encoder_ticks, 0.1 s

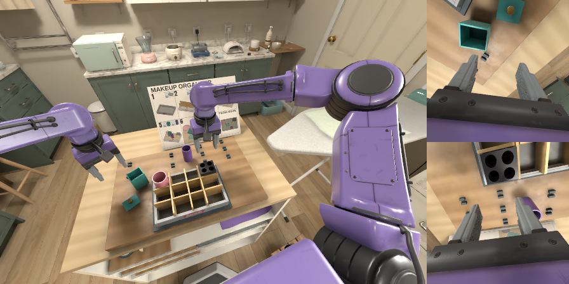R joints 132 32 50 99 -31 -87 79, 506 -154 153, 0 0 -100, 8 100 0, 58. L joints 134 29 42 93 -28 -83 88, 532 178 144, 0 0 -100, -38 92 0, 66. Torso joints 698. Base. Camera 125 -30 585, 65 -26 -71, -37 -93 0
3552,2415,2615,3170,1697,1056,2945,58,3570,2380,2531,3110,1733,1099,3045,66,698,0,0,2048

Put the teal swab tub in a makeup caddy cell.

3503,2384,2627,3024,1726,1002,2878,58,3542,2315,2555,3102,1731,1138,3082,66,698,0,0,2048
